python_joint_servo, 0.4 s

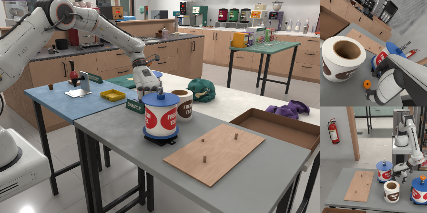R joints -8 47 70 -63 100 97, 698 -40 74, 0 0 -100, -34 -94 0, 32, tips 21 30 176, 22 104 178, 9 62 105, -14 57 93, -30 56 84. Torso joints 571. Camera -44 -753 507, 69 62 -38, 67 -75 0
arm.servo_j([-0.140, 0.829, 1.224, -1.106, 1.746, 1.692])
arm.gripper.move(0.032)
arm.move_thumb(0.021, 0.030, 0.176)
arm.move_index(0.022, 0.104, 0.178)
arm.move_middle(0.009, 0.062, 0.105)
arm.move_ring(-0.014, 0.057, 0.093)
arm.move_little(-0.030, 0.056, 0.084)
torso.move(0.571)

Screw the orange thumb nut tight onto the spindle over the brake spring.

arm.servo_j([-0.130, 0.844, 1.265, -1.082, 1.672, 1.750])
arm.gripper.move(0.031)
arm.move_thumb(0.021, 0.031, 0.177)
arm.move_index(0.022, 0.103, 0.178)
arm.move_little(-0.030, 0.055, 0.084)
